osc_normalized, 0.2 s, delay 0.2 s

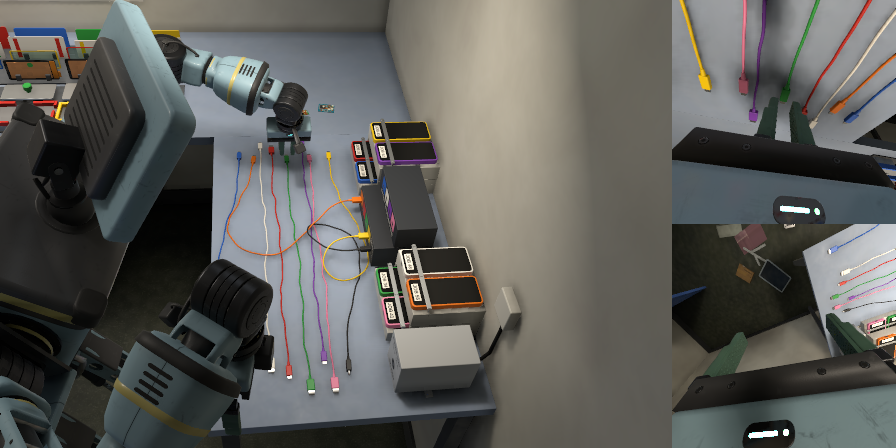R 419 -249 382, 0 0 -100, 0 100 0, 110. L 382 619 43, -6 26 -96, -98 -20 1, 18. Base. Camera 523 -656 1184, 0 67 -74, 100 7 7

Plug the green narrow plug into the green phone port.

[0.000, 0.000, 0.000, 0.000, 0.000, 0.000, -1.00, 0.001, 0.002, -0.042, 0.000, 0.000, 0.000, 0.68, 0.000, 0.000, 0.000]
